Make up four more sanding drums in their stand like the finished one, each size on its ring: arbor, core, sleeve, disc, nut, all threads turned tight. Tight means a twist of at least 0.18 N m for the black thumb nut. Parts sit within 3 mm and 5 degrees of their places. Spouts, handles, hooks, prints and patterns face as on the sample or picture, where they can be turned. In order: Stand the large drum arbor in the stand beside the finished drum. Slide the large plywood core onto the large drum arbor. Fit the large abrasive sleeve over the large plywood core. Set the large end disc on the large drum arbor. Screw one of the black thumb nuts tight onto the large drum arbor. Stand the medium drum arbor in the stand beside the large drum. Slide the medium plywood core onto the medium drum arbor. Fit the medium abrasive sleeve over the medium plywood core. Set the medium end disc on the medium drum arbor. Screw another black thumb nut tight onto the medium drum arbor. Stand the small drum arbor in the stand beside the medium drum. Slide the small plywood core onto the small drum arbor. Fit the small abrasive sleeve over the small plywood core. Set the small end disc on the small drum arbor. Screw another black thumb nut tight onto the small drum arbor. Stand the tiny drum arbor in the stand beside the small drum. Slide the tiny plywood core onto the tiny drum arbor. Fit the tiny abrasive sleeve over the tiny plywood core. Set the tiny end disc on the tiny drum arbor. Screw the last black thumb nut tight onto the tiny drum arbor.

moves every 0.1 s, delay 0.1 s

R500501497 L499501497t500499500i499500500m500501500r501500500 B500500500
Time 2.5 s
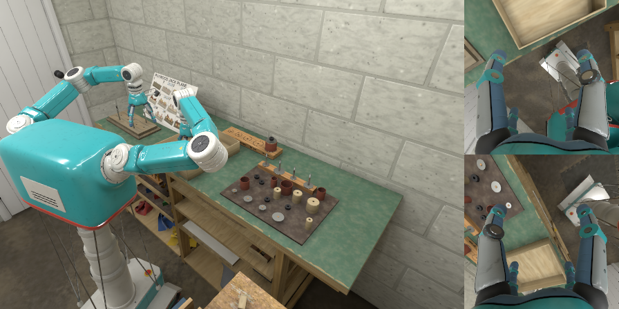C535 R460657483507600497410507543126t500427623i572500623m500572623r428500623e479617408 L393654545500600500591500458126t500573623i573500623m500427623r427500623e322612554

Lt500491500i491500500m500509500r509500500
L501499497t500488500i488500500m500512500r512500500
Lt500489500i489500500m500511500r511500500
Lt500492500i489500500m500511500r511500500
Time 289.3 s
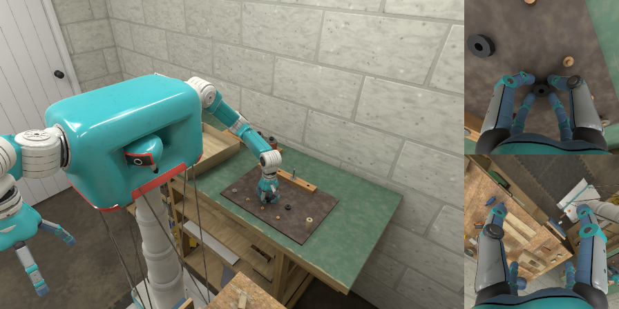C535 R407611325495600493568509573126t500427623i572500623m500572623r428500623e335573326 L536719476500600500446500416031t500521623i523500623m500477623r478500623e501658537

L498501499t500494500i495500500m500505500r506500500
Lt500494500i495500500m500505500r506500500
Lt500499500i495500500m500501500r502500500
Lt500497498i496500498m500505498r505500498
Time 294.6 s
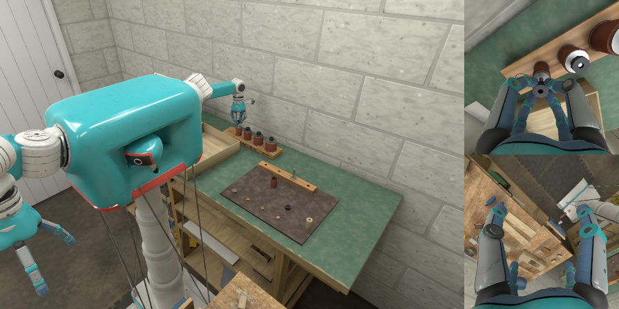C535 R407611325495600493568509573126t500427623i572500623m500572623r428500623e335573326 L506695610500600500590500457019t500514623i517500623m500482623r484500624e444636565

L501503497
L500502498
L499502498
L499502498
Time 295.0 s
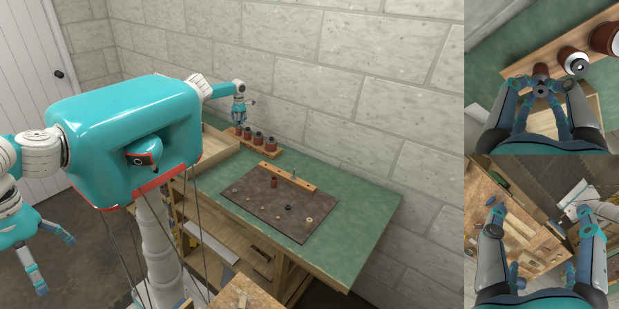C535 R407611325495600493568509573126t500427623i572500623m500572623r428500623e335573326 L507696610500600500590500457019t500514623i517500623m500482623r484500623e445636565

L499503498
L499505498
L499505498
L499504498
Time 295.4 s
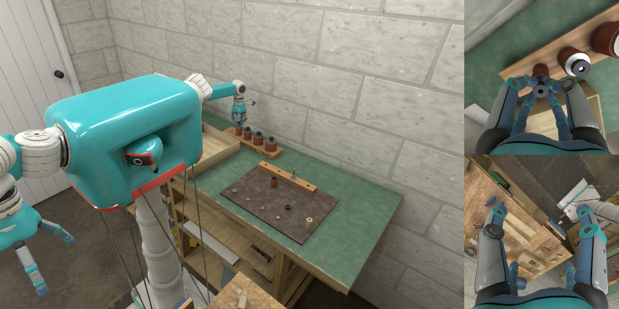C535 R407611325495600493568509573126t500427623i572500623m500572623r428500623e335573326 L507697610500600500590500457019t500514623i517500623m500482623r484500623e446637565

hold
hold
Li486499493m499516492r516499491
L499501498m499516492
L499501498500502500500t500487493i483499491m499519490r519499489
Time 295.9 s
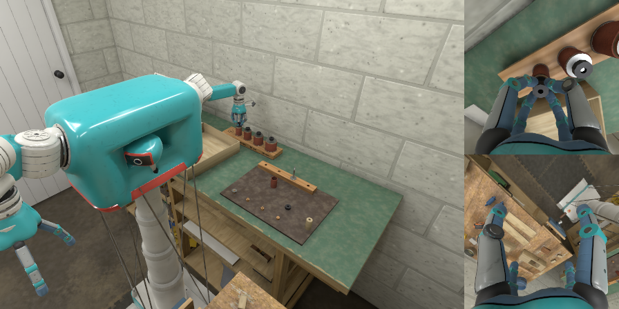C535 R407611325495600493568509573126t500427623i572500623m500572623r428500623e335573326 L507698610500600500590500457019t500514623i517500623m500482623r484500623e446637565

L498501498500511500500m499519490r519499490
L498501497500524500500i482499491
L498501497500537500500
L498501498500547500500t500489495i485499493m499517492r516499492
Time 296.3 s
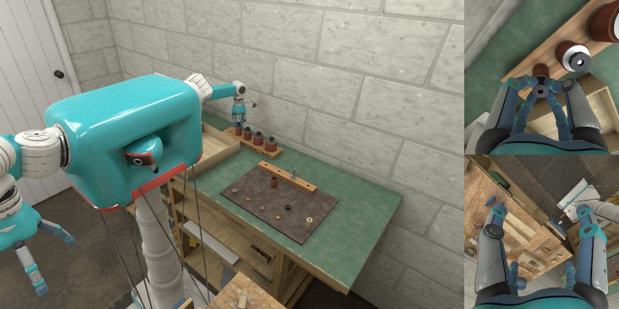C535 R407611325495600493568509573126t500427623i572500623m500572623r428500623e335573326 L506698610500600500576500436019t500514623i517500623m500482623r485500623e445636565

L498501498500552500500t500490495i486499493m499516492
L498501498500554500500t500488494i484499492m499518491r517499491e518501503
L498501498500554499500t500489494i486499493m499516492r516499492
L498501498500553500500t500490495i487499494m499515493r515499493e518504502
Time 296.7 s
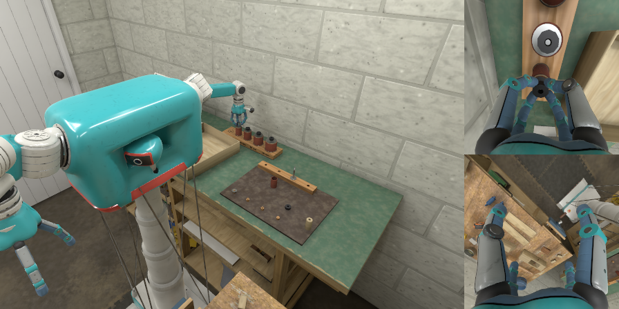C535 R407611325495600493568509573126t500427623i572500623m500572623r428500623e335573326 L506698610500600500509500400019t500514623i517500623m500482623r484500623e445633567

L498501498501553500500t500489494i485499492m499517491r517499491e519505502
L498501498500553500500t500490495i487499494m499515493r515499493
L498501499500554500500t500489494i485499492m499517491r517499491e519505502
L498501499500554500500t500490495i486499493m499516492r516499492
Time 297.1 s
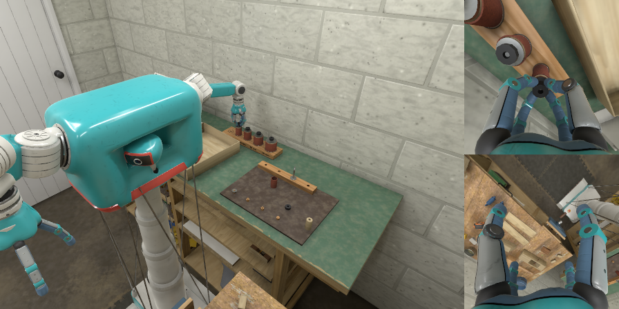C535 R407611325495600493568509573126t500427623i572500623m500572623r428500623e335573326 L506698610499600500434499425019t500514623i517500623m500482623r484500623e444632567

L498500499500553500500i486499493m499516492r516499492e519504502
L498500499501553500500t500488494i484499492m499518491r518499490e520505502
L499501499501553500500t500490495i487499494m499515493r515499493
L499501499500553500500i487499494m499515493e520504503
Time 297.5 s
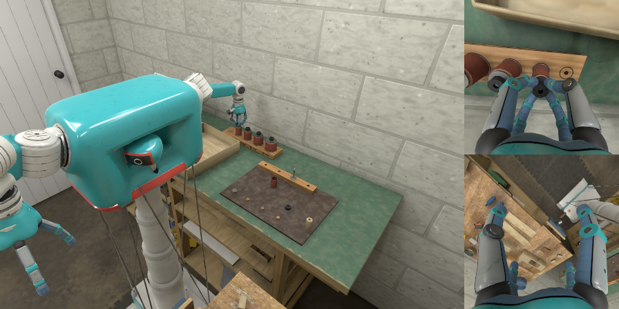C535 R407611325495600493568509573126t500427623i572500623m500572623r428500623e335573326 L506698611499600500401500485019t500514623i517500623m500482623r484500623e444633566

L499500499500553500500i487499494m499515493r515499493
L499500499500553500500i487499494m499515493r515499492e520502503
L499501499501554500500i487499494m499515493r515499492e521506502
L500501499501553500500r515499492
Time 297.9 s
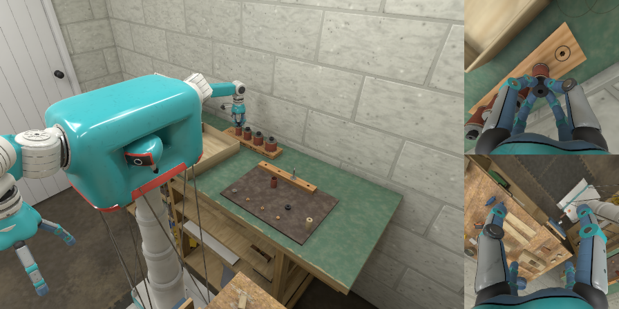C535 R407611325495600493568509573126t500427623i572500623m500572623r428500623e335573326 L506698611500600500427500568019t500514623i517500623m500482623r484500623e445632567

L500500498500554500500i486499493m499516492r516499492e520500504
L500500499500554500500i487499494m499515493r515499493e520505502
L500500498500553500500i487499494m499515493r515499493
L500500497501553499500i486499493m499516492r516499492
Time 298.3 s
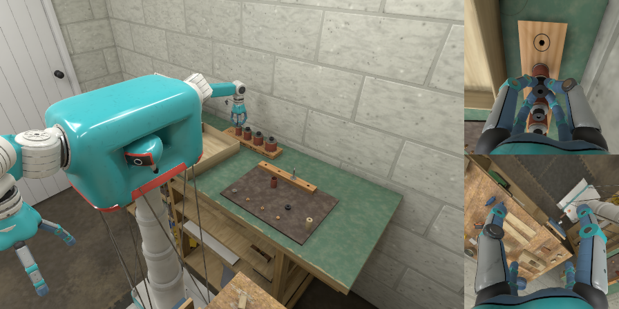C535 R407611325495600493568509573126t500427623i572500623m500572623r428500623e335573326 L506698611500600500499500600019t500514623i517500623m500482623r484500623e445632567

L500501498501553499500i487499493r515499492
L499500498500549500500i487499493r515499492
L499500497500531500500i487499494m499515493r515499492
Li487499494m499515493r515499492
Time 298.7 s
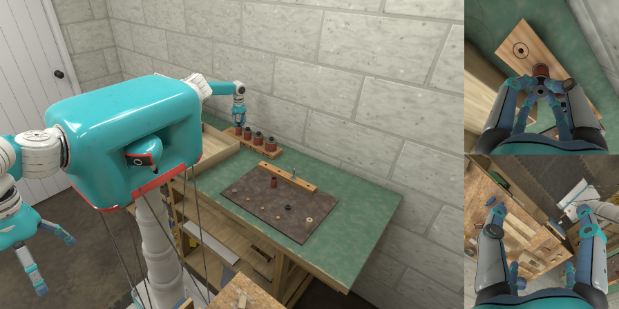C535 R407611325495600493568509573126t500427623i572500623m500572623r428500623e335573326 L507698611500600500566500575019t500514623i517500623m500482623r484500623e445628569

L499500498500502500500i487499494m499515493r515499492
Li487499494m499515493r515499493
Li487499494m499515493r515499493
Lt500493497i490499496m499512495r511499495
L498500498500497500500t500497499i496500499m500504499r504500499
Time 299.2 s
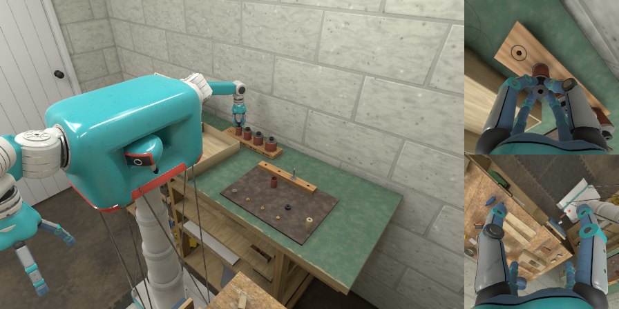C535 R407611325495600493568509573126t500427623i572500623m500572623r428500623e335573326 L507698611500600500570500572019t500514623i517500623m500482623r484500623e445627569

L498500498500495500500t500501500i501500500m500499500r499500500
L498501497500496500500t500502500i502500500m500498500r498500500
L497501497500497500500t500503499i503500499m500497499r497500499
L497501497500490500500t500504499i504500499m500496499r496500499
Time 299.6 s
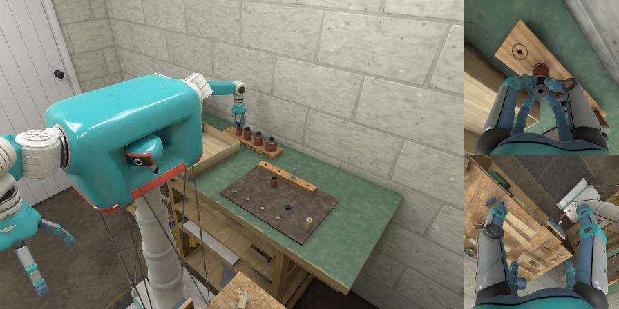C535 R407611325495600493568509573126t500427623i572500623m500572623r428500623e335573326 L507698611500600500566500575023t500516624i518500623m500480624r482500624e445628569

L498500498500479500500t500506500i505500500r495500500
L499500498500466500500i502500501m500499500r497500500e520514498
L499500498500455500500t500502500e521523495
L499501497500449500500e522526493
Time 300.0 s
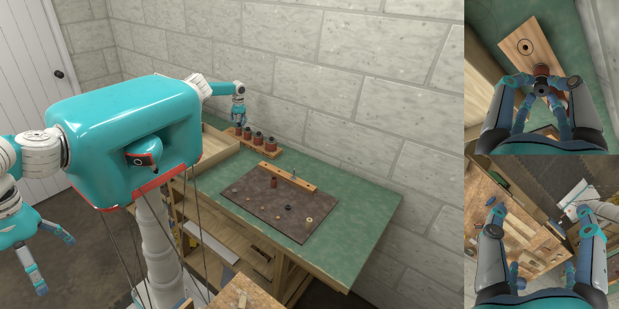C535 R407611325495600493568509573126t500427623i572500623m500572623r428500623e335573325 L506698611500600500540500592032t500522623i523500623m500477623r478500623e444630568

L499501497500448500500
L499500498500448500500
L499500498500448500500
L499501498499449500500e524515497
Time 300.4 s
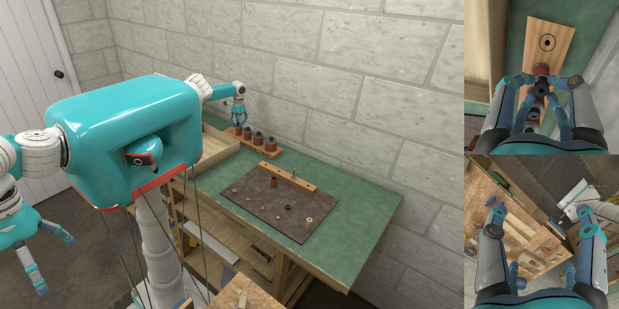C535 R407611325495600493568509573126t500427623i572500623m500572623r428500623e335573326 L506698611500600501473499596031t500522623i522500623m500478623r478500623e445638564

L499500498499448499500
L499500498500448500500
L499500498500448500500
L499500498500448500500
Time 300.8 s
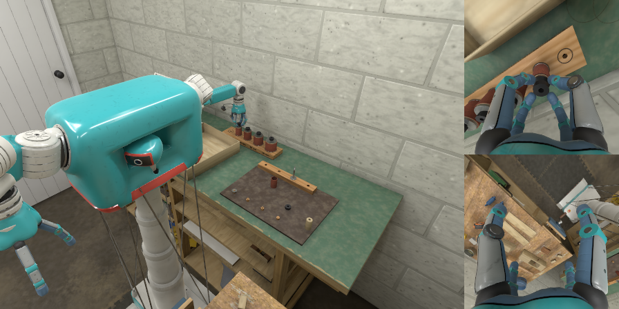C535 R407611325495600493568509573126t500427623i572500623m500572623r428500623e335573326 L506698611500600500409499541031t500522623i522500623m500478623r478500623e448643562

L499500498500448500500
L500500498500449500500
L499500498499448499500
L499500498499449499500
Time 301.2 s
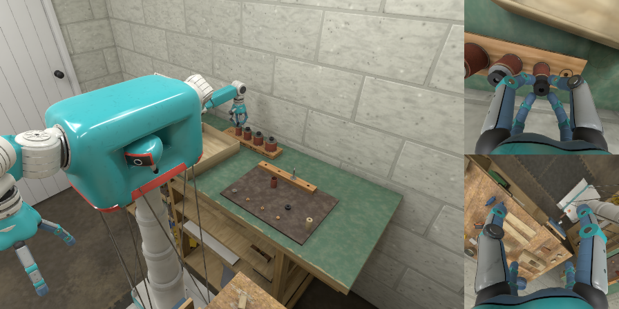C535 R407611325495600493568509573126t500427623i572500623m500572623r428500623e335573326 L506698611499600500404499473031t500522623i522500623m500478623r478500623e451649559

L499500498500449500500
L499500499500448500500
L499500499500448500500
L499500498499449500500
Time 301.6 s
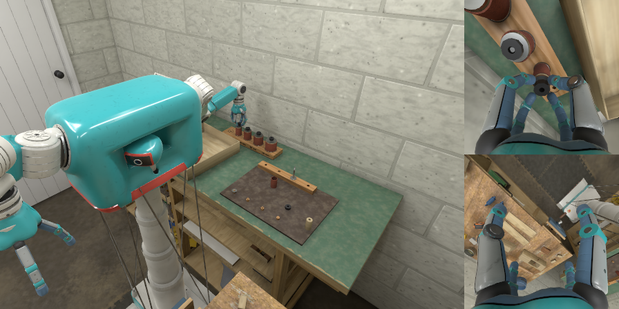C535 R407611325495600493568509573126t500427623i572500623m500572623r428500623e335573326 L506698610500600500451500413031t500522623i522500623m500478623r478500623e455654555

L499500498500449500500
L500500498500448500500
L500499498500448499500
L499499499500449499500
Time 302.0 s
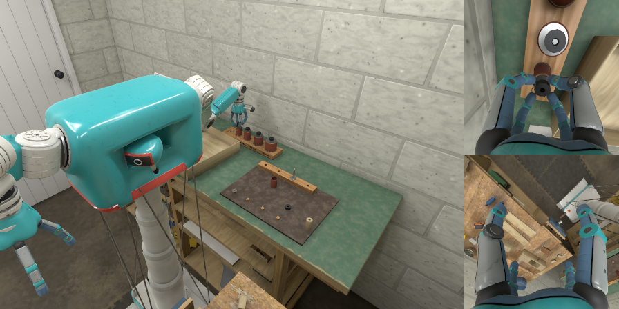C535 R407611325495600493568509573126t500427623i572500623m500572623r428500623e335573326 L506698610500600499536500407031t500522623i522500623m500478623r478500623e462659551

L499500499500449500500
L499500498499449500500
L499499498500449500500
L499499499500448500500
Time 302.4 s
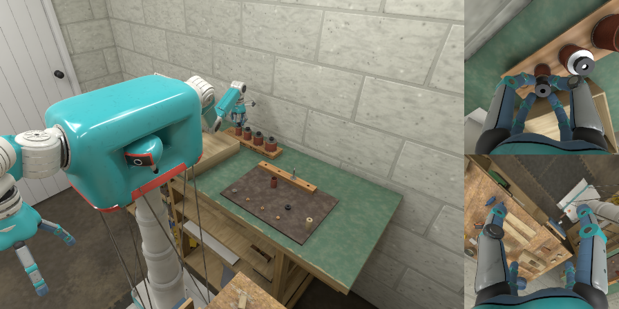C535 R407611325495600493568509573126t500427623i572500623m500572623r428500623e335573326 L506698610500600499591499459031t500522623i522500623m500478623r478500623e470662547

L499500499500451499500
L499500498500470499500
L499499498500490500500
hold
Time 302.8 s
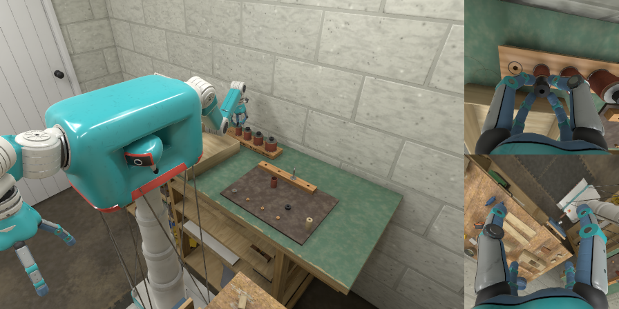C535 R407611325495600493568509573126t500427623i572500623m500572623r428500623e335573326 L506698610501600500598499521031t500522623i522500623m500478623r478500623e478664543

hold
L499501499t500496500i495500500m500503500r505500500
Lt500495500i494500500m500504500
Li494500500m500504500r506500500
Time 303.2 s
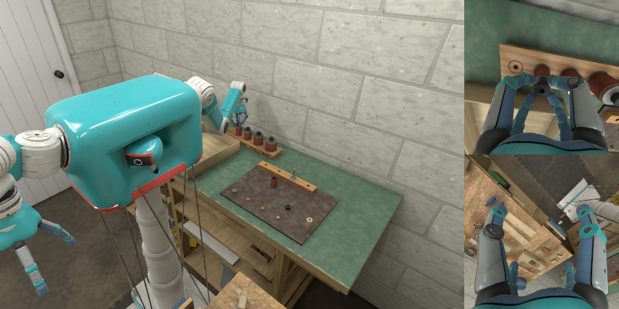C535 R407611325495600493568509573126t500427623i572500623m500572623r428500623e335573326 L506698610500600500597500524031t500522623i522500623m500478623r478500623e478664543

Lt500495500i494500499m500504500r500500499
Lt500495500i494500499m500505500
Lt500498499i496500498m500503499r506500498
L499501498500502500500t500496497i492500496m500508496r513500496
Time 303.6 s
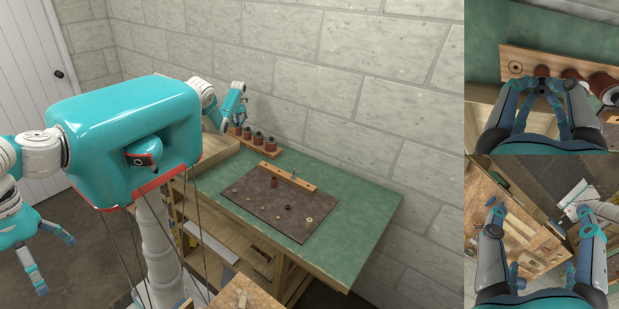C535 R407611325495600493568509573126t500427623i572500623m500572623r428500623e335573326 L506698611500600500597500524022t500517624i515500624m500481624r479500623e478664543

L499501498500505500500t500494496i490500495m500511494r516500494
L499500498500514500500r514500494
L499500499501525500500m500509496r512500495
L499500499501537500500
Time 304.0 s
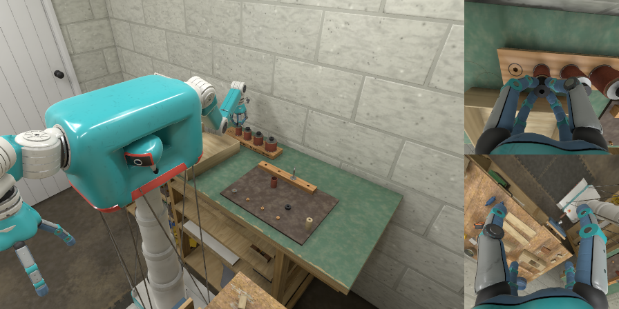C535 R407611325495600493568509573126t500427623i572500623m500572623r428500623e335573325 L506698610500600499600500508020t500516623i515500623m500482623r482500623e477664544

L499500499500546500500t500493497i489500494m500510495r513500494
L498500499500550500500i488500494m500512495r515500494
L498500498501551500500t500491496i486500493m500513494r516500493
L498500498501552500500r517500492
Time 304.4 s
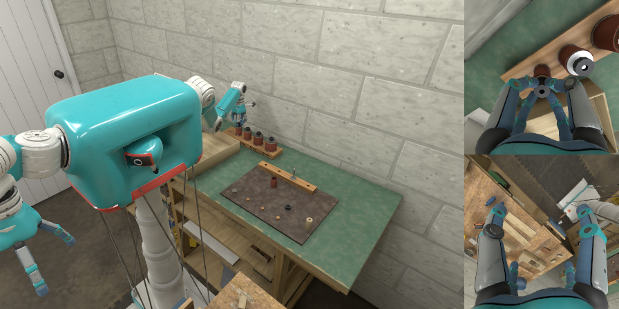C535 R407611325495600493568509573126t500427623i572500623m500572623r428500623e335573325 L506698610500600499587500450020t500516623i515500623m500483623r482500623e469662547

L498500499500551500500m499513493
L498500499500551500500
L499500499500551500500m499513493
L498500499500552500500
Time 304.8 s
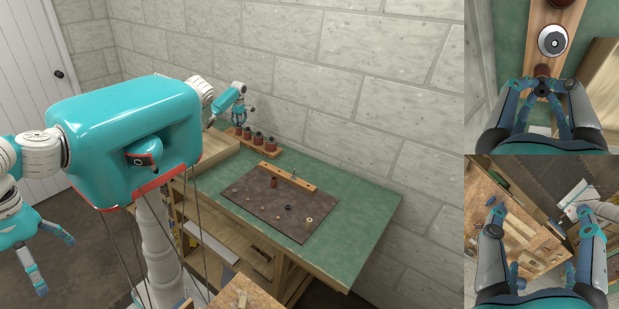C535 R407611325495600493568509573126t500427623i572500623m500572623r428500623e335573325 L506698610499600499527500404020t500516623i515500623m500483622r482500623e461659551

L498500499501552499500
L499500499501551499500
L499501499500552500500
L499501500500552500500
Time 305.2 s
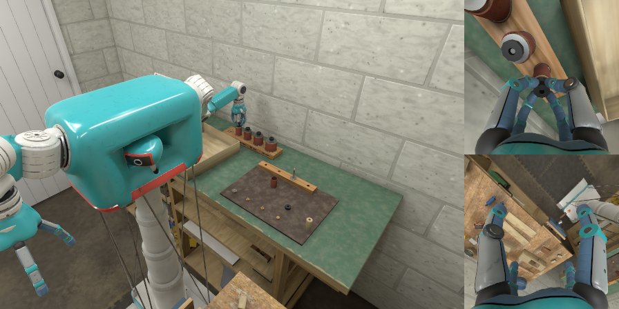C535 R407611325495600493568509573126t500427623i572500623m500572623r428500623e335573325 L506698610500600500443499418020t500516623i515500623m500483622r482500623e454653555

L499500499501551500500
L499501499501551500500
L499501499500552500500
L499501499500552499500
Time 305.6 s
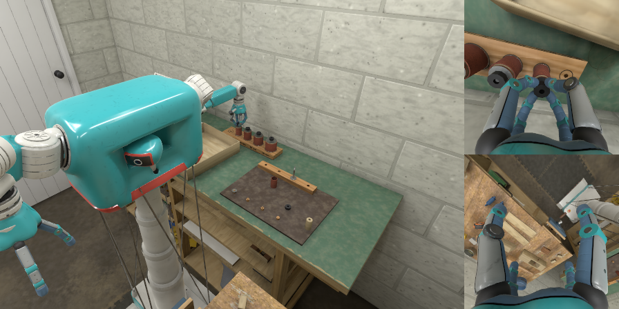C535 R407611325495600493568509573126t500427623i572500623m500572623r428500623e335573325 L506698610499600500404499472020t500516622i515500623m500483622r482500623e450647560

L500501499500551499500t500493497i488500494m499511495r514500494
L500501499501552500500t500492496i486500493m499513494r515500493
L500501498501552500500t500491496m499513494
L500501498500551500500r516500492e516492507
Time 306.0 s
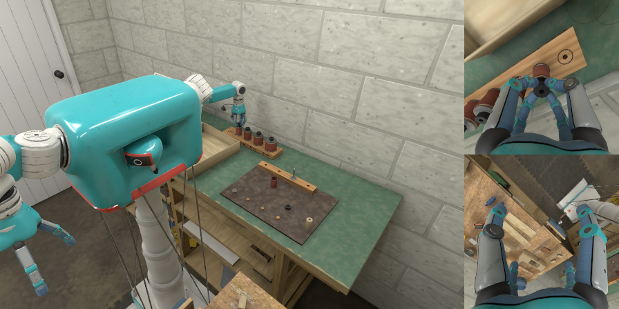C535 R407611325495600493568509573126t500427623i572500623m500572623r428500623e335573325 L506698610499600501418499557020t500516622i515500623m500483622r482500623e446641563

L500501498500552500500
L500501498500552499500
L500501498500551499500
L499501498500552500500
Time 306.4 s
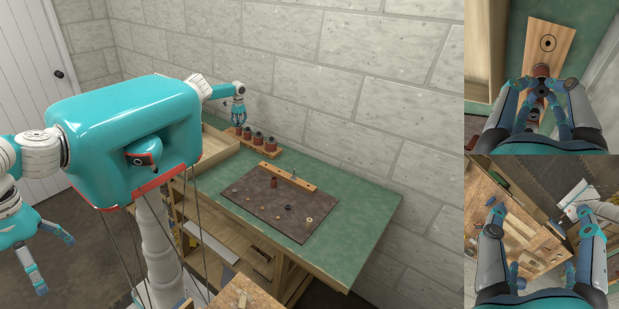C535 R407611325495600493568509573126t500427623i572500623m500572623r428500623e335573326 L506698611500600500472500596020t500516623i515500623m500483622r482500623e445636565

L499501497500552500500
L499501497500551500500t500493496i488500494m499511495r513500494
L499501497501549500500t500492496i486500493m499513494r515500493
L499501497500531500500t500491495r516500492
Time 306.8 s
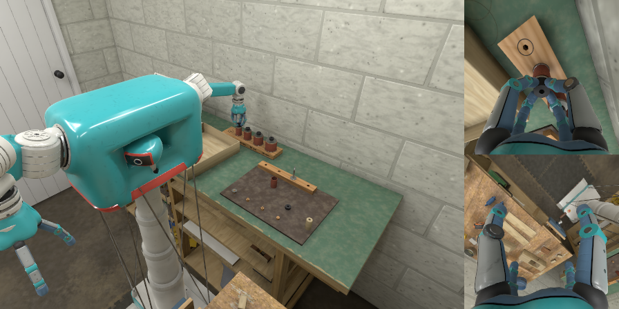C535 R407611325495600493568509573126t500427623i572500623m500572623r428500623e335573326 L506698611500600500555500583020t500516622i515500623m500483622r482500623e444630568

Lm499513494
Lm499513494
L499501497500500500500
Lt500493497i489500495m499510495r512500495
L499501497500497499500t500498499i496500498m500504498r504500498
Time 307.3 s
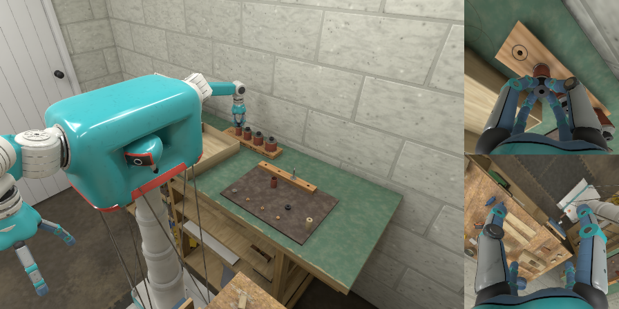C535 R407611325495600493568509573126t500427623i572500623m500572623r428500623e335573326 L506698611500600500569500572020t500516622i515500623m500483622r482500623e444629568

L499501498500495499500t500501500i501500500m500499500r499500500
L499501498500496500500t500502500i502500500m500498500r498500500
L499501497500497500500t500503500i503500500m500497500r497500500
L499501497500490500500t500503500i503500500m500497500
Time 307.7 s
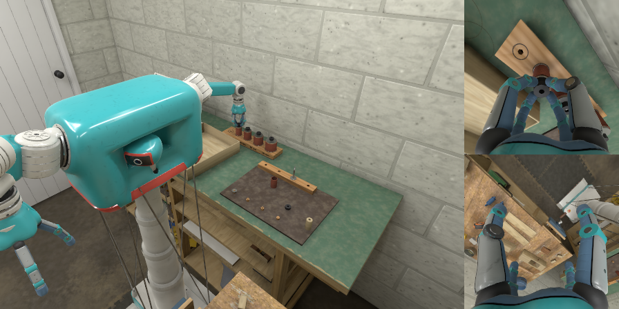C535 R407611325495600493568509573126t500427623i572500623m500572623r428500623e335573326 L506698611500600500565500576024t500518623i517500623m500481623r480500624e444629568

L498500498500480500500m500498500r498500500e519512499
L498500498500466500500t500501500m500500499
L499500498500454500500i502500500m500501500r499500500
L499500498499449500500t500501500m500500501
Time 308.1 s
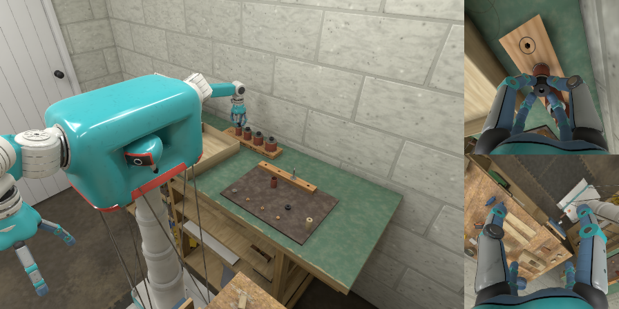C535 R407611325495600493568509573126t500427623i572500623m500572623r428500623e335573326 L506698610500600501531499595028t500520623i520500623m500479622r478500624e444632567

L499501498499449500500i502500500m500499501
L499501498500448500500
L499500499500448500500t500501501
L499500498499448500500e523515497
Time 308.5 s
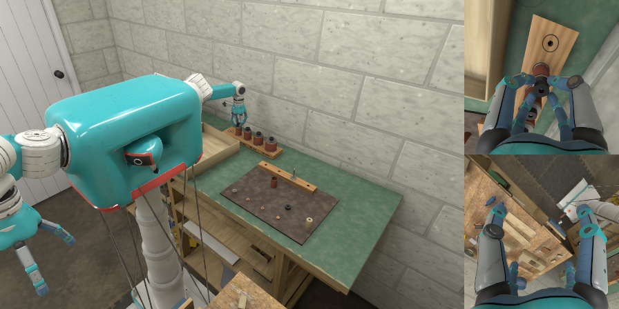C535 R407611325495600493568509573126t500427623i572500623m500572623r428500623e335573326 L506698611500600501464499593029t500521623i522500623m500479623r478500624e445636565

L499500498499448500500
L499500498500448500500
L499500498500449500500
L499500498500449500500
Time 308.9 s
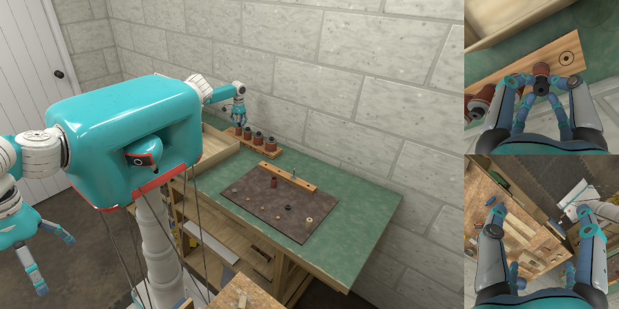C535 R407611325495600493568509573126t500427623i572500623m500572623r428500623e335573326 L506698611500600500405500531030t500522624i522500623m500478623r478500624e447642562

L499500498500448500500e526513496
L499500498500448500500
L500501498499449500500
L499500498499449499500
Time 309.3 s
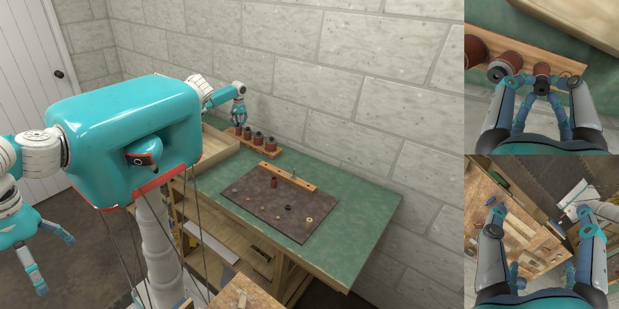C535 R407611325495600493568509573126t500427623i572500623m500572623r428500623e335573326 L506698611499600500411499455030t500522624i522500623m500478623r478500624e450648559

L499500498500449499500
L499500498500448500500
L499500498500448500500
L499500498500449500500
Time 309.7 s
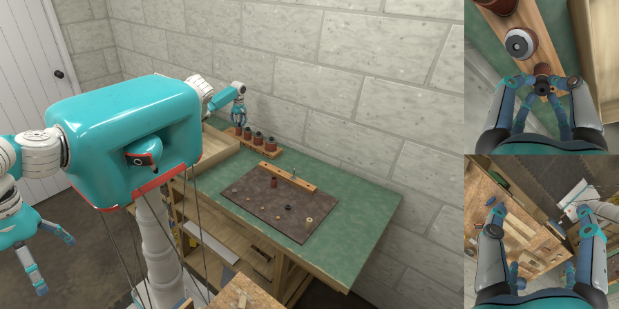C535 R407611325495600493568509573126t500427623i572500623m500572623r428500623e335573326 L506698610500600500469500405030t500522624i522500623m500478623r478500624e455653555

L500499498499448500500
L499499498499448499500
L499500499500449499500e531505496
L499500499500449500500
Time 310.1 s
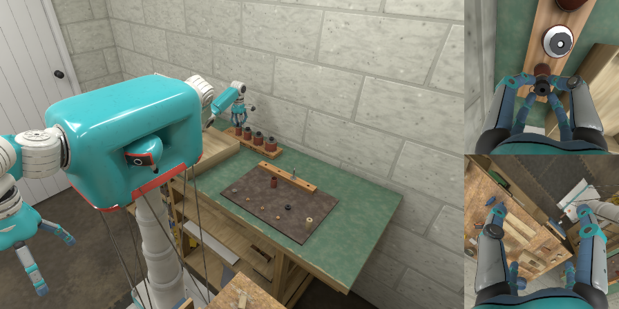C535 R407611325495600493568509573126t500427623i572500623m500572623r428500623e335573326 L506698610500600499537499407030t500522624i522500623m500478623r478500624e461658552

L500500498500449500500
L499499498500449500500
L499499499500448500500
L499499499500448500500
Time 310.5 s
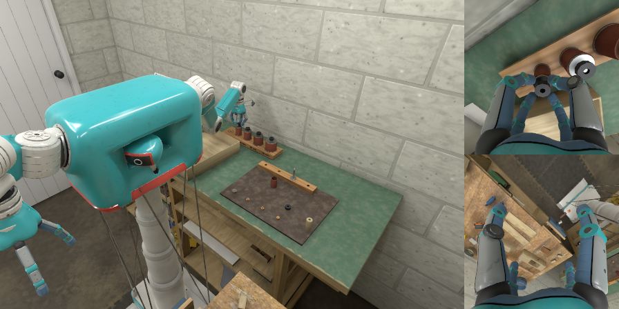C535 R407611325495600493568509573126t500427623i572500623m500572623r428500623e335573326 L506698610500600500591500460030t500522624i522500623m500478623r478500624e469662547

L499500498499452500500
L499500498500471499500
L499500499500490500500
hold
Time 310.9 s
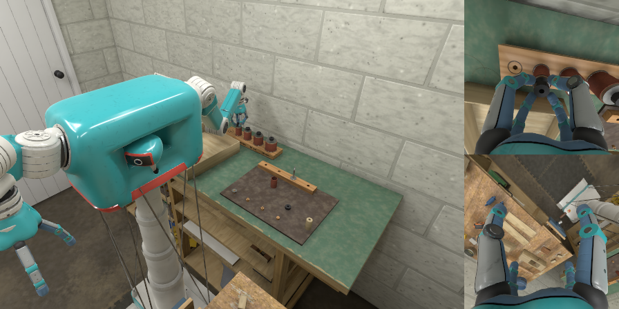C535 R407611325495600493568509573126t500427623i572500623m500572623r428500623e335573326 L506698610501600500597499524030t500522624i522500623m500478623r478500624e477664543

hold
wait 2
L499500498t500494500i495500500m500505500r506500500
L499501498
Lt500494500i495500500m500505500r506500500
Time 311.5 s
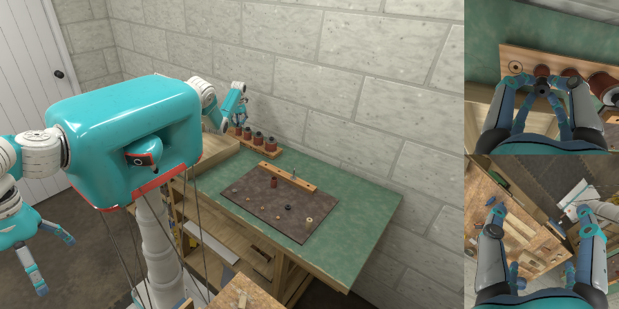C535 R407611325495600493568509573126t500427623i572500623m500572623r428500623e335573326 L506698610500600499597500524030t500522624i522500623m500478623r478500624e477664544

Lt500496500i494500500m500500499r500500499
Lt500499499i494500500m500500499
Lt500496499i497500499m500504499r506500498
L498500498501502499500t500493497i493500496m500511497r513500496
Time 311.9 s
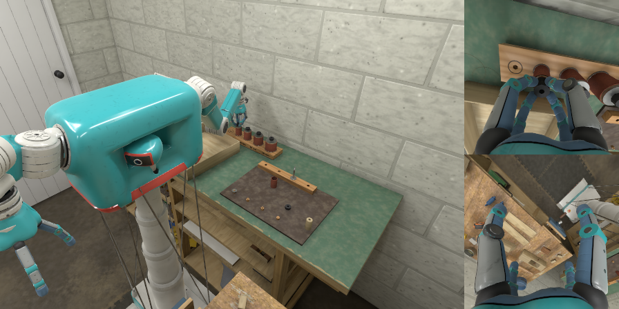C535 R407611325495600493568509573126t500427623i572500623m500572623r428500623e335573325 L506699610500600499597500524023t500517624i516500624m500480623r480500624e477664543

L498500498501505500500t500491496i490500494m500514495r516500494
L499500499500514500500
L499500499500525500500r514500494
L499500499500537500500
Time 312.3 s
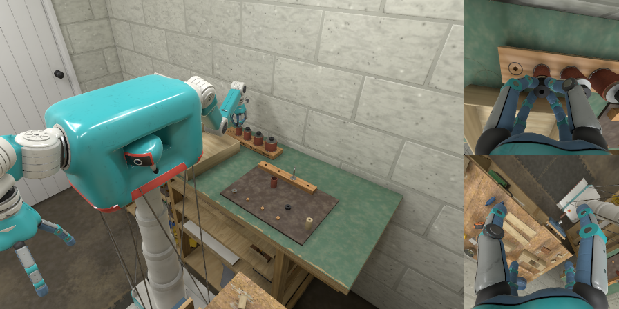C535 R407611325495600493568509573126t500427623i572500623m500572623r428500623e335573325 L506699610500600500599500514020t500515624i515500623m500482624r481500624e476664544

L498500498500546500500t500491496i490500495m499513494r515500493
L498500498501551500500
L498500498501552500500t500490495i489500494m499515493r516500492
L498500499500551500500i487500493m499516492r518500492
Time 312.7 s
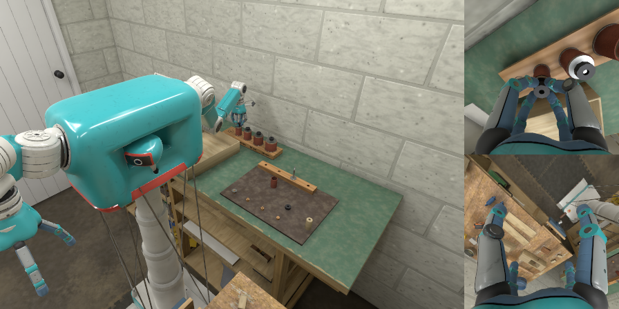C535 R407611325495600493568509573126t500427623i572500623m500572623r428500623e335573325 L506699610500600499591500459020t500515624i515500623m500482624r481500624e469662547

L498500499500551500500t500489495m499517492
L498500499500552500500m499517492
L498501499501552499500t500489494m499517492
L498501499501552499500m499516492
